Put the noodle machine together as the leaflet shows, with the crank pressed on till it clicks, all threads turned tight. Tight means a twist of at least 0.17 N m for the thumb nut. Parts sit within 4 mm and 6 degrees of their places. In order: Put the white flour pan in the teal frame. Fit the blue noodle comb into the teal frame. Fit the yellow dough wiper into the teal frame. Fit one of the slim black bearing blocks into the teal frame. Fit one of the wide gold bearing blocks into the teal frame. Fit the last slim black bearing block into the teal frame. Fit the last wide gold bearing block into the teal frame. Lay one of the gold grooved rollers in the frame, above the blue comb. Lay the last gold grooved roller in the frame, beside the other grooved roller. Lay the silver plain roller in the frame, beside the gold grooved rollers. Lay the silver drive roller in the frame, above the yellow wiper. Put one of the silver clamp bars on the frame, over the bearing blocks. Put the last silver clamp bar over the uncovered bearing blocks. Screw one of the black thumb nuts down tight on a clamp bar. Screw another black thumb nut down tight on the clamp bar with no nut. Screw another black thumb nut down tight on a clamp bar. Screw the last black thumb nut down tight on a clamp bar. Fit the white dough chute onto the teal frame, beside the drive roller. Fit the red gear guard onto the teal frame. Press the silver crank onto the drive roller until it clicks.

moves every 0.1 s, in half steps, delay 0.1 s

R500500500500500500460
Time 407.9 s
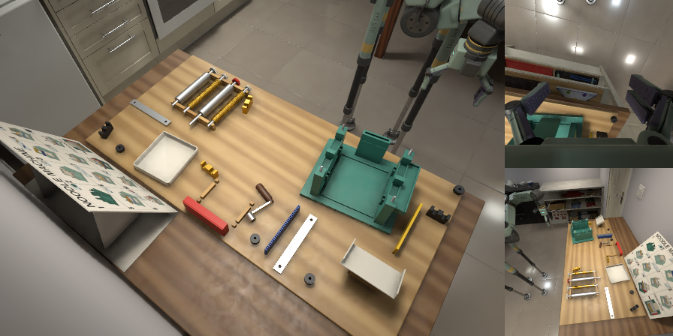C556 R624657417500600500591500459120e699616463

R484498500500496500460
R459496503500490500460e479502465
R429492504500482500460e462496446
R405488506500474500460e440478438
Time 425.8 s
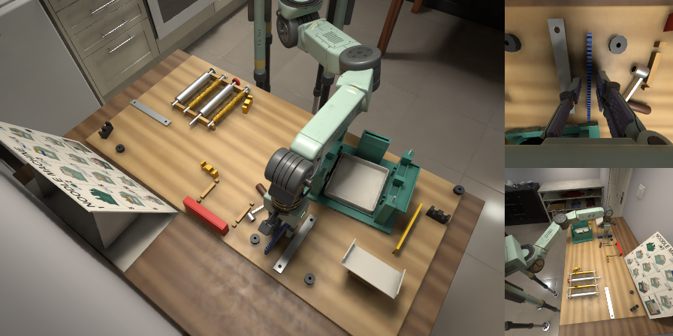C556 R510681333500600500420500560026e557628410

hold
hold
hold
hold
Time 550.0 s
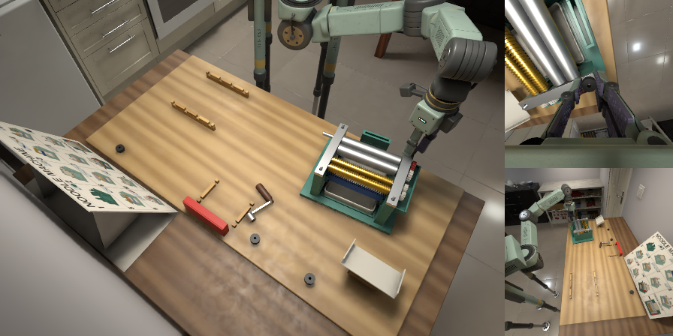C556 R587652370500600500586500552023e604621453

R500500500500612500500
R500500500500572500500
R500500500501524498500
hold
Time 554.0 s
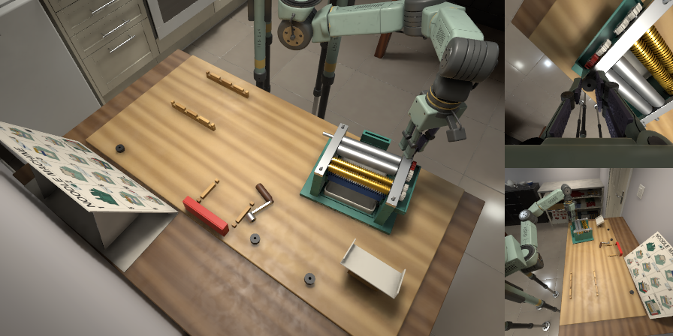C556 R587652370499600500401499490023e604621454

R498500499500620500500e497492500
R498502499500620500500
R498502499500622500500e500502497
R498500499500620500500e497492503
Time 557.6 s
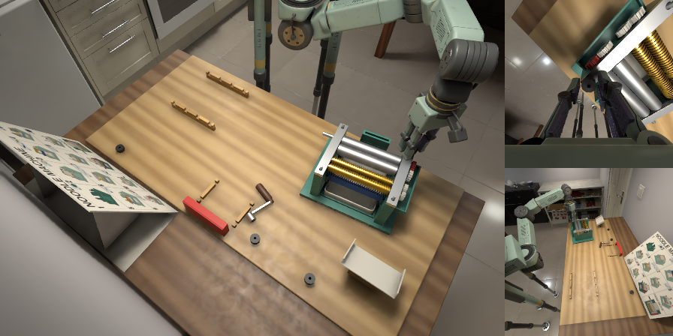C556 R587652370500600500407500464030e601612457

R500500500500378500500e503508500
R500498500500380500500
R500500500500382500500e503504500
R499500502500382500500e503504500
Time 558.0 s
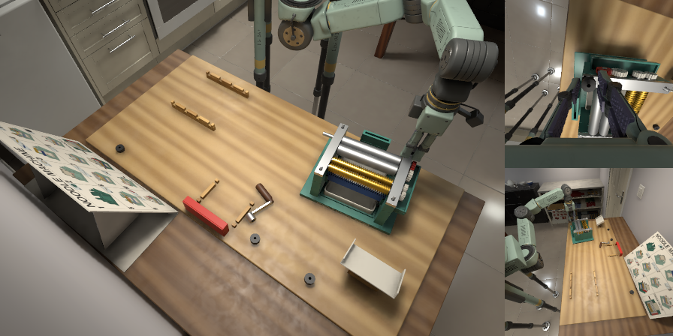C556 R587652370500600500471500404030e601612457

R500502500500380500500e500502500
R500500500500394500485e501504498
R500500500500480500500
R500500500500570500500
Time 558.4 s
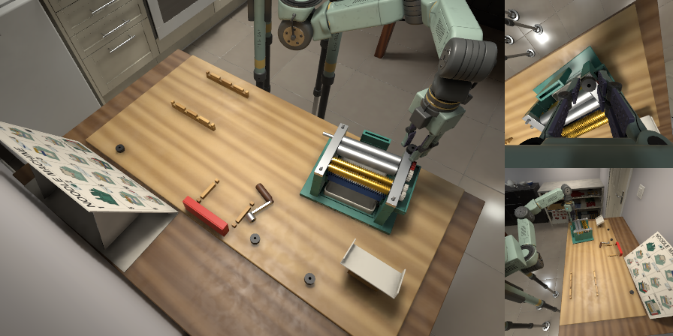C556 R587652370500600500545500411029e601613457

R500500500500612500500
R500500500500620500500
R500500500500620500500
R500500500500620500500
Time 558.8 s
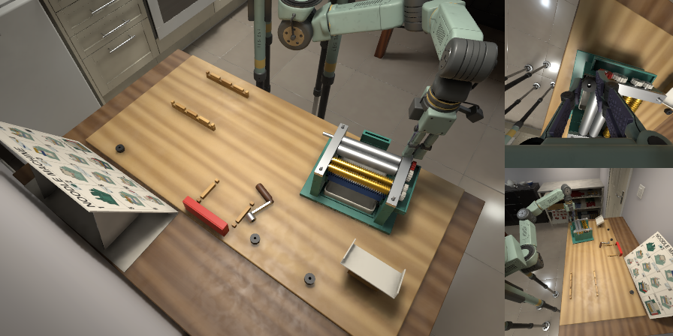C556 R587652370500600500467500406023e603618455

R498500499500622500500
R498500499500620500500e500502497
R500500500500620500500
R500500500500622500500e500504497
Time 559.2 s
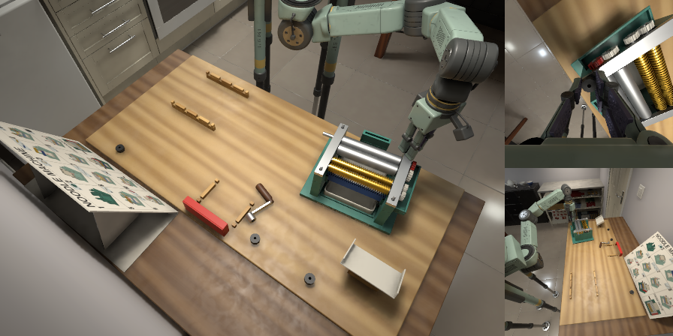C556 R587652370500600500405499468023e604621454

R500500500500620500500e497494500
R498500499500618500500
R498500499500620500500e500500497
R500500500500620500500e499492502
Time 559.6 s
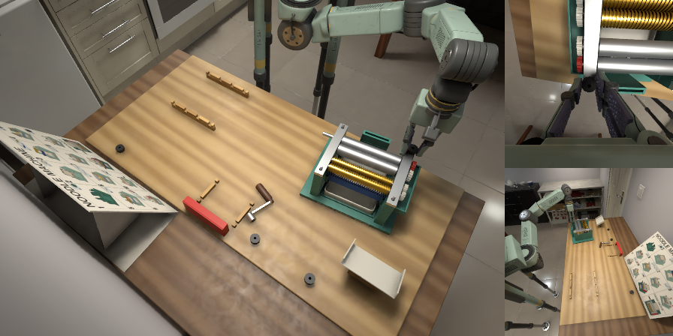C556 R587652370499600500416499554023e604621453

R500500500500622500500
R500500500500620500500e500506497
R500500500500618500500e497494500
R500500500500620500500
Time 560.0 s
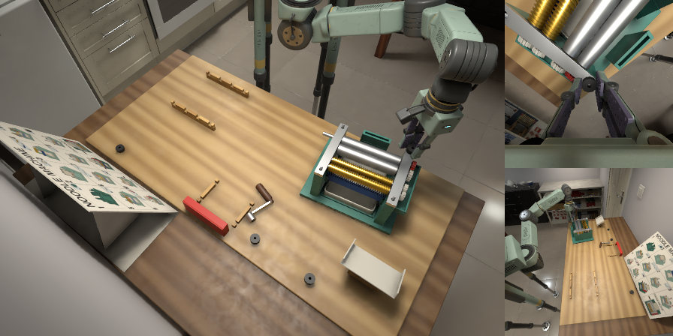C556 R587652370500600500490500599023e604621453

R500500500500620500500e500500500
R500500500500618500500e499492504
R500500500500622500500
R500500500500618500500
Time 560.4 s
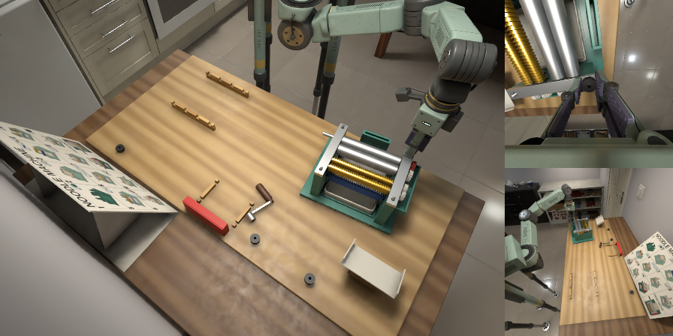C556 R587652370500600500571500570023e603620454

R500500500500622500500
R500500500500614500500
R500500500500572500500
R500500500500524500500
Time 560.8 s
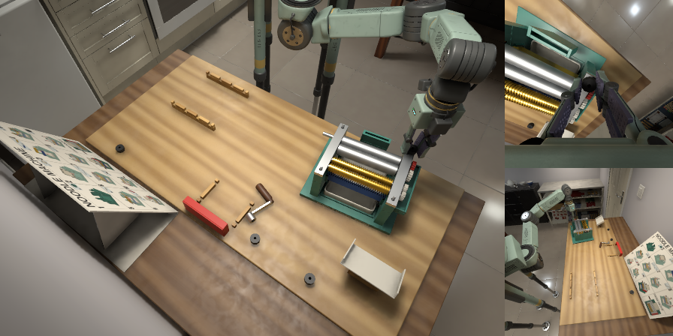C556 R587652370500600500600500494023e604624452

hold
hold
R500500500500450500510
R500500500498400499507
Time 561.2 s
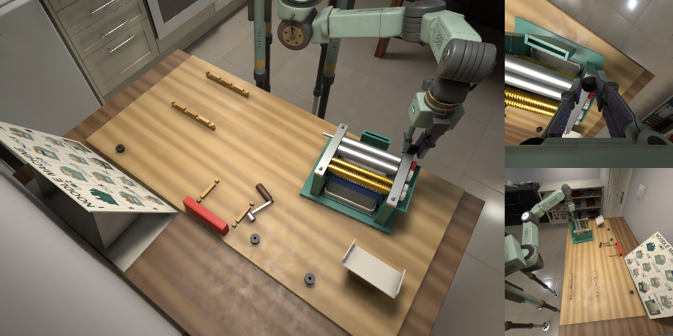C556 R587652370500600500600500494023e604625452

R500500500498382499500
R498498499500380500500
R500500500499382502500
R501500498500380500500e492474509
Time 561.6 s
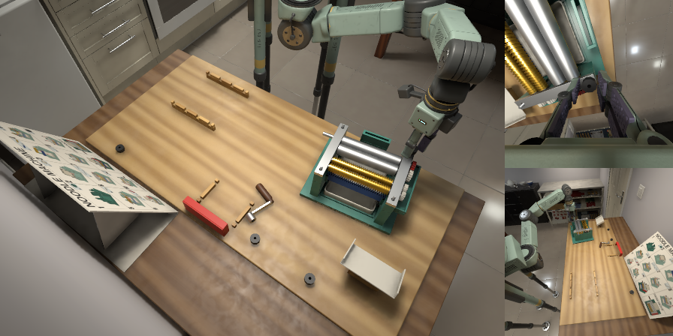C556 R586652370500600501568499573030e604621453

R502500501500380500500
R500498500500380500500
R500500500500380500500
R501500498498382499500
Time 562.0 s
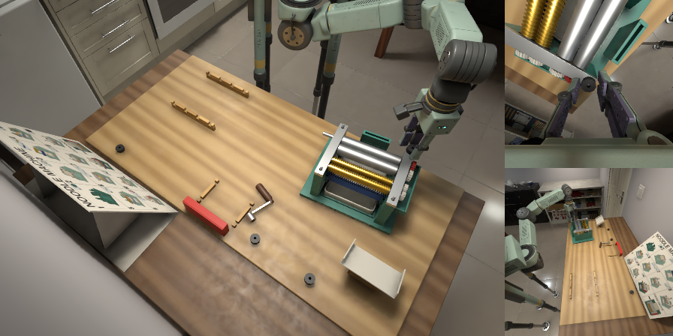C556 R587652370500600501496499600030e602616455

R500500500498382499500e498488506
R500500500499382502500
R500500500499380502500e500500503
R502500501500378500500e503506500
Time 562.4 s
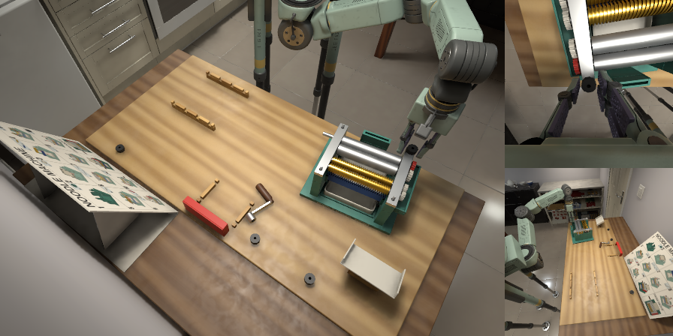C556 R587652370500600500413499550030e601612456

R500500500500382500500
R500500500500380500500e502502501
R500500500500378500500
R500500500500382500500e501504498
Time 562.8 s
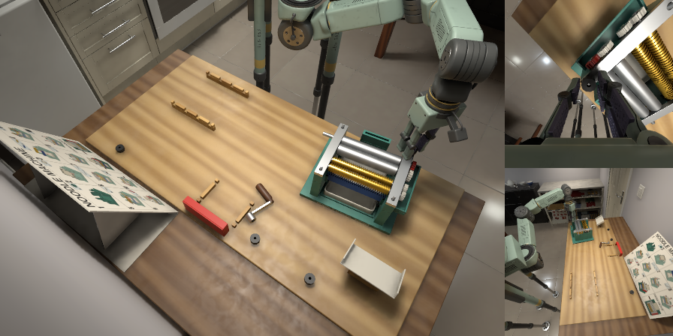C556 R587652370500600500407500463030e601613457

R502498501500380500500
R500500500500382500500e503508500
R500500500500382500500e503506500
R500502500500380500500e503504500
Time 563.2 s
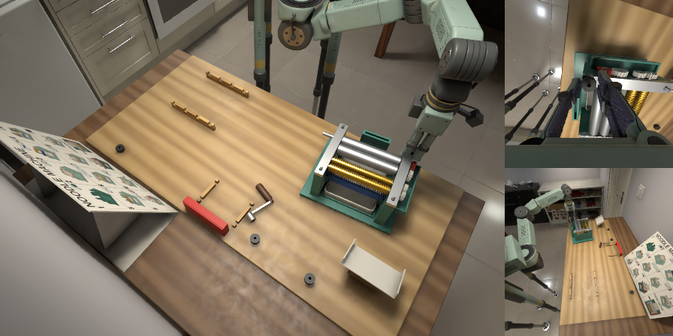C556 R587652370500600500470500404030e601613457

R499500502500380500500e502500501
R499500502500396500470
R500500500500478500500
R500500500500568500500
